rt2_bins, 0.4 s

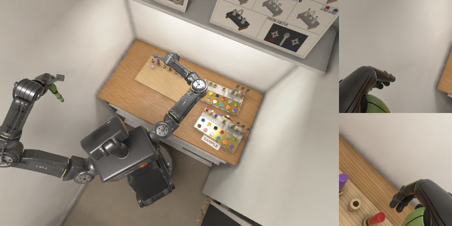R 517 -542 115, -1 0 -100, 69 -72 0, 35, tips 15 22 124, 23 71 125, 6 72 125, -10 40 66, -21 39 59. L 402 129 535, 0 0 -100, -100 0 0, 96, tips 15 12 123, 21 -106 124, 4 -106 125, -13 -107 122, -28 -104 102. Base. Camera -180 -152 1304, 28 -15 -95, -48 -88 0

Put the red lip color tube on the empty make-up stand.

0 134 133 122 128 128 128 162 128 128 128 128 128 128 128 128 128 128 128 128 128 128 128 128 128 128 128 128 128 0 128 128 128 128 128 128 128 128 128 128 128 128 128 128 128 128 128 128
